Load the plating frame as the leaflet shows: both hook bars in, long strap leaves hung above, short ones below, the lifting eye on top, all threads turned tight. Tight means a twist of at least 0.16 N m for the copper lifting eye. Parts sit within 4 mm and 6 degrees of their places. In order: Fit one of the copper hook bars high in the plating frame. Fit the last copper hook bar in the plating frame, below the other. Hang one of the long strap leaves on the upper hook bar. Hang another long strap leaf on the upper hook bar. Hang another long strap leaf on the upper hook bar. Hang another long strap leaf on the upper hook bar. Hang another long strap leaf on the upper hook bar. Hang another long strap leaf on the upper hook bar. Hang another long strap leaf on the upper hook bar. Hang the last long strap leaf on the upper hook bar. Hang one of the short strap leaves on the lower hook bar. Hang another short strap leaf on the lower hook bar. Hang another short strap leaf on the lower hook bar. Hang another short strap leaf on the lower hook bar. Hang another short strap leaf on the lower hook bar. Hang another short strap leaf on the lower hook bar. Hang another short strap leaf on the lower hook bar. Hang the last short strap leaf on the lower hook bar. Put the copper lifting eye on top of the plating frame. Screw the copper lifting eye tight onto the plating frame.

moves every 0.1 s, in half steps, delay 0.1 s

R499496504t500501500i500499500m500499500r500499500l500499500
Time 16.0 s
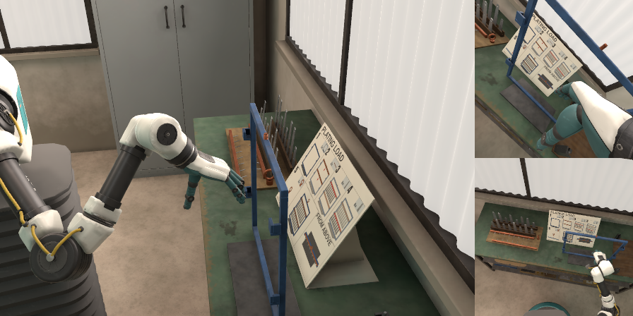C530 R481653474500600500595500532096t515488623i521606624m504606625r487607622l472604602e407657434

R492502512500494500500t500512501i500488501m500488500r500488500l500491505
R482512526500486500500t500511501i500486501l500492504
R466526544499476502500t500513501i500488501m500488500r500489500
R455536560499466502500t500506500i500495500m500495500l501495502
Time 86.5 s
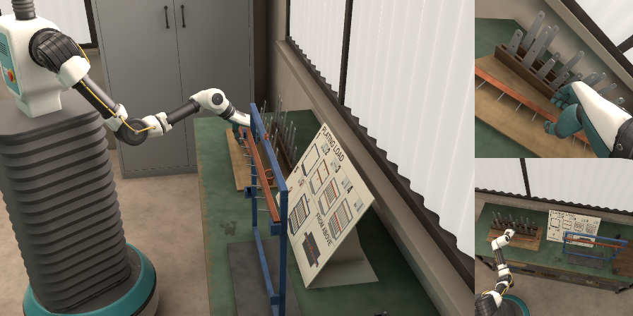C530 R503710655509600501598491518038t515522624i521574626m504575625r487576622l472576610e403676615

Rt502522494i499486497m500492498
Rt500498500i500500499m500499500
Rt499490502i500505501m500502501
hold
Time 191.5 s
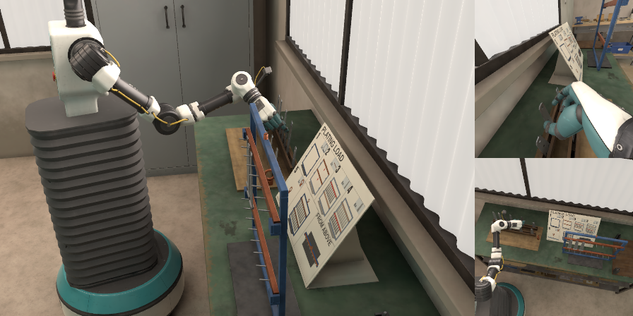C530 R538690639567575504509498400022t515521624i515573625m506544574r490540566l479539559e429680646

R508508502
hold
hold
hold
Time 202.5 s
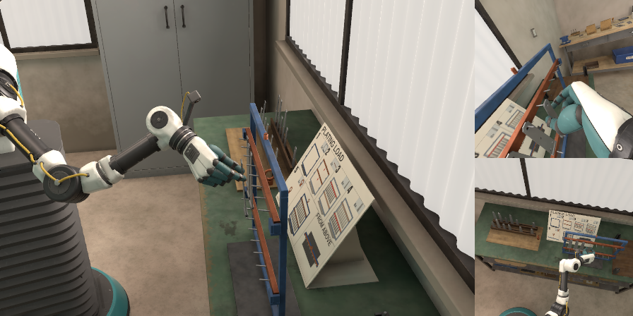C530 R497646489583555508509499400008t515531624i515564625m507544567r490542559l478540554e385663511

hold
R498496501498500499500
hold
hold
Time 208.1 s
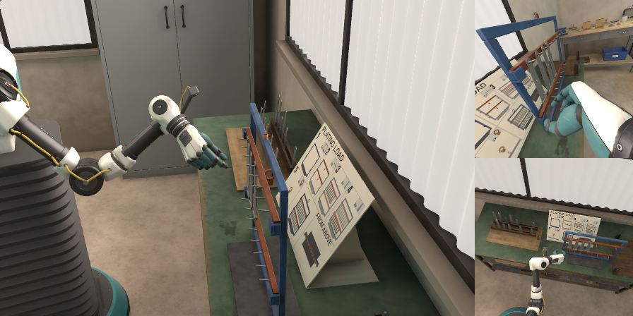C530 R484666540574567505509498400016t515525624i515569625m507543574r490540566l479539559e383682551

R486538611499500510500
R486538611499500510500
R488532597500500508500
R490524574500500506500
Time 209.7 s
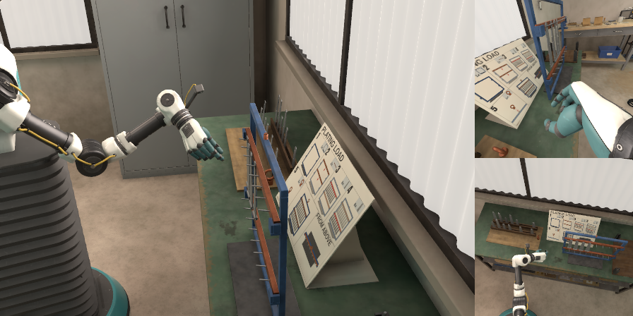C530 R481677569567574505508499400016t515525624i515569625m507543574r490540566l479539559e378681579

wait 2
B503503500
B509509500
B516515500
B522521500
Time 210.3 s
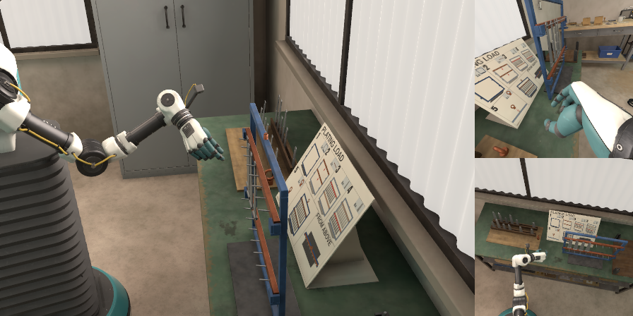C530 R482677570567574505508499400016t515525624i515569625m507543574r490540566l479539559e379681581

R502498507499500502500 B528527500
B533532500
B538536500
B542540501
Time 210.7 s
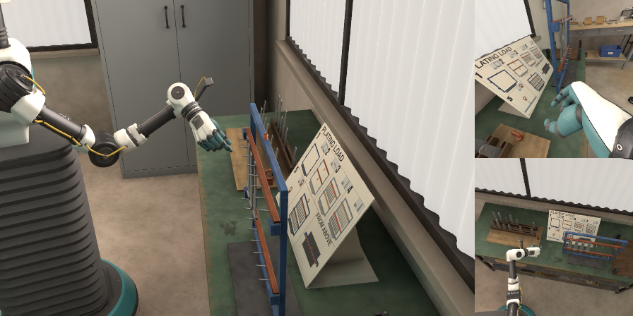C530 R489677586567574505509499400016t515525624i515569625m507543574r490540566l479539559e386681595

B545543501
B547545500
B549547500
B549547500
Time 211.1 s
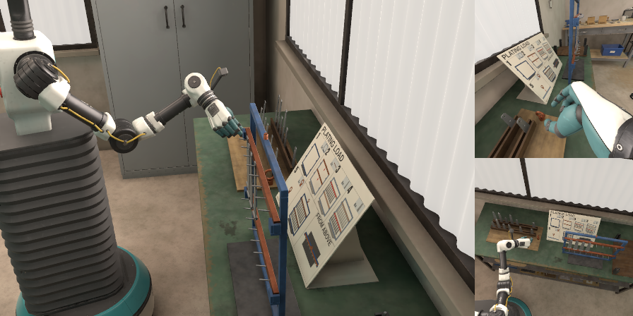C530 R500677609567574505509499400016t515525624i515569625m507543574r490540566l479539559e397681618

B549547500
B547545500
B546544501
B542540501
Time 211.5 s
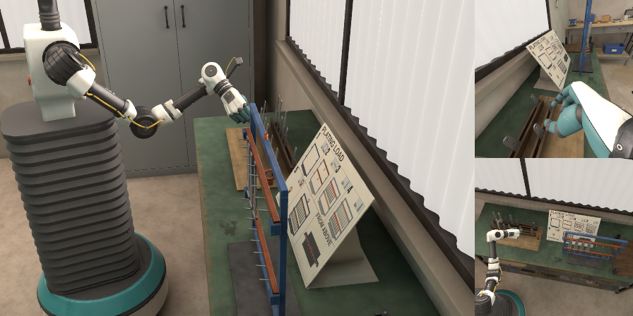C530 R511677632567574505509499400016t515525624i515569625m507543574r490540566l479539559e410681644

B538537500
B534532500
B529527500
B523522500
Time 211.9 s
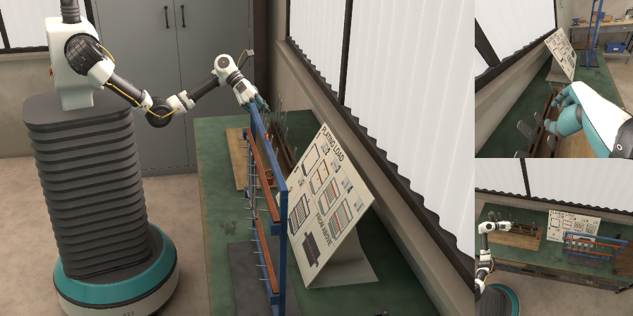C530 R523677657567574505509499400016t515525624i515569625m507543574r490540566l479539559e419681665

B516516500
B510510500
hold
hold
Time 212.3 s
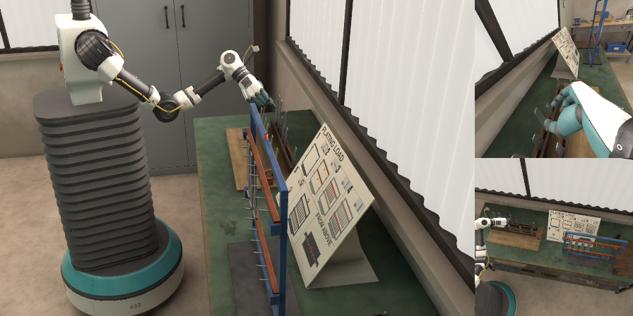C530 R527677666567574505509499400016t515525624i515569625m507543574r490540566l479539559e424681675

hold
hold
hold
hold
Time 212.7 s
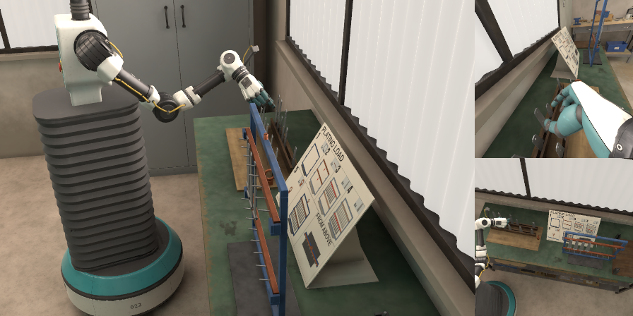C530 R527677665567574505509499400016t515525624i515569625m507543574r490540566l479539559e424681675

hold
hold
R498500499t500498500i500502500
R506516495t500496500i500504500
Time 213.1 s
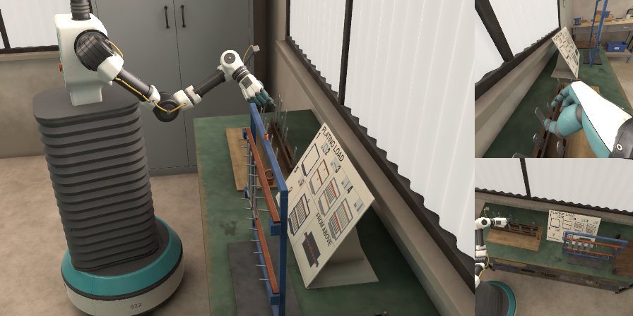C530 R527677666567574505509499400016t515525624i515569625m507543574r490540566l479539559e424681675

R517536493
R533554493
R545562497
R544554501
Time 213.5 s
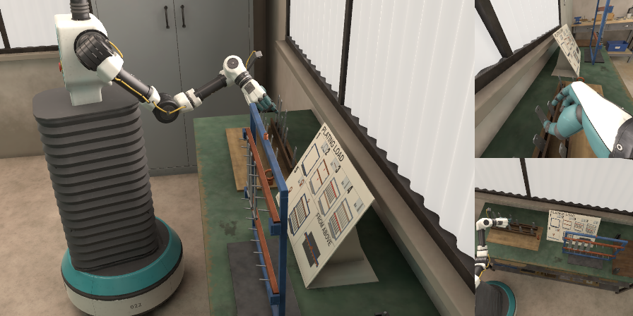C530 R531684665567574505509499400022t515521624i515573625m507543574r490540566l479539559e425682673

R535542502
R520522502
R508508500498498499500
R501498502
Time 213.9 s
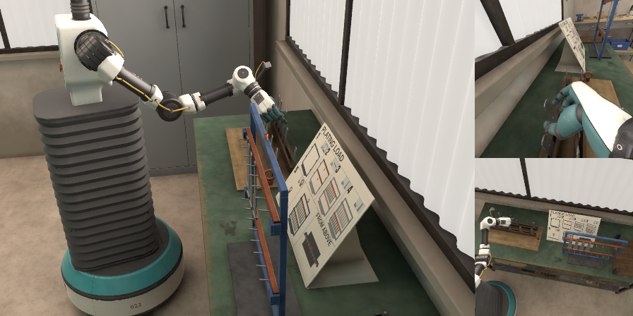C530 R538693665567574505509499400022t515521624i515573625m507543574r490540566l479539559e428679672

hold
hold
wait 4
R498496499500502500500t500512500i500489500
R498494499
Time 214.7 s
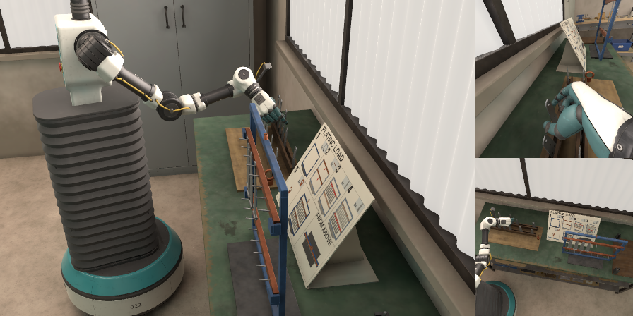C530 R539694665567574505510498400022t515521624i515573625m507543574r490540566l479539559e428679672

Rt500502500i500497500
R496494499501500498500t500505499i500495499m500500499r500501498l500500499
Rm500500497r500500497l500500497
R498496501t500506499r500500497
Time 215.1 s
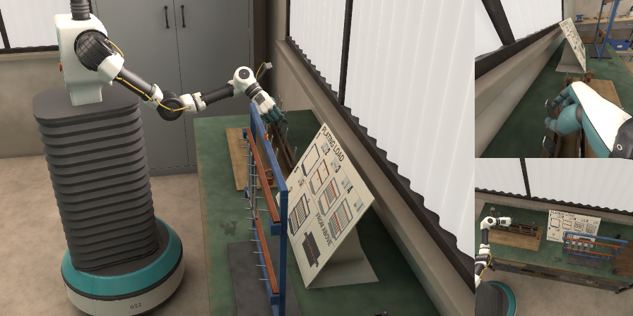C530 R539693665567574504509498400011t515528624i515565625m507543574r490540566l479539559e429679672

Ri501496499m500500497r500500497l501500497
Rt501505499i501495499m500500497r500500497l501501498
Rm500500497r500501498
Rm500500497r500501498l500501498
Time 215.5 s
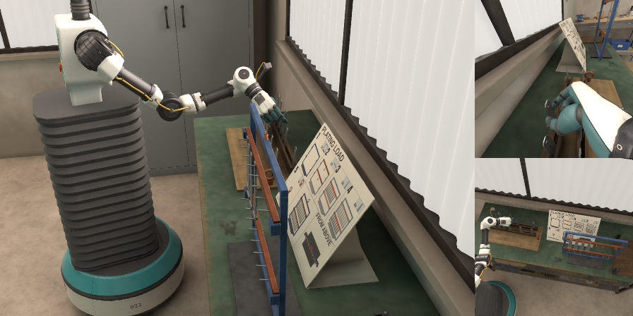C530 R539693665567574505509498400008t515530624i516564625m507543570r490540562l479540555e428679672

hold
R492496500
R484496499
R482486499
R485470500
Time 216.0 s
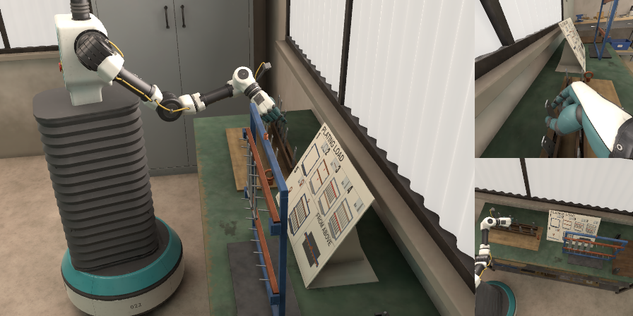C530 R538693665567574505509498400008t515530624i516564625m507543567r490541560l479541554e428680671

R491446502
R491422502
R487404500
R480392498
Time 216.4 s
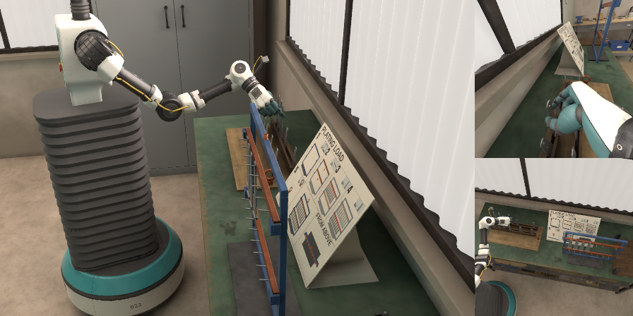C530 R536685665567574505509498400008t515530624i516564625m507543567r490541560l479541554e428679672

R471388498
R470386497
R468398480501500498500
R465418450500500494500
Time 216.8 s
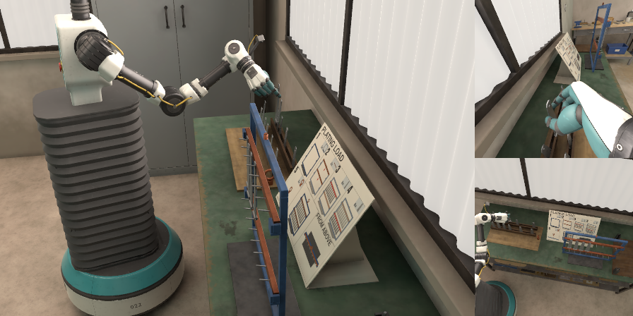C530 R531664664567574505509498400008t515530624i516564625m507543567r490541560l479541554e432675675

R461442420501500490500
R461460401502500486500
R463472395503500484500
R463476393501500484500
